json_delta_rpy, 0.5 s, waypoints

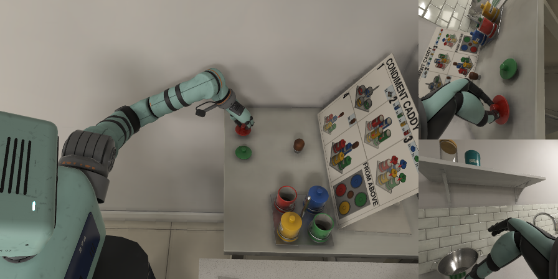R 461 -206 347, 68 53 -51, 72 -58 37, 81, tips 13 -10 103, 18 89 104, 3 89 105. L 389 556 36, 14 30 -94, -90 43 0, 4, tips 13 -27 104, 13 -50 105, 6 -37 61. Base. Camera 387 -188 874, -9 63 -77, 99 13 -2

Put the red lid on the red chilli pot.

{"right": {"position": {"x": 0.4, "y": -0.5, "z": -0.2}}, "left": {"position": {"x": 44.8, "y": -87.3, "z": 42.8}, "grip": 0.00, "thumb": {"thumb_x": 1.0, "thumb_y": -12.5, "thumb_z": -4.2}, "index": {"index_x": 2.1, "index_y": 11.2, "index_z": -4.1}, "middle": {"middle_x": 0.0, "middle_y": -0.1, "middle_z": -5.8}}, "base": {"forward": 0.1, "left": 0.0, "turn_left": 0.0}}
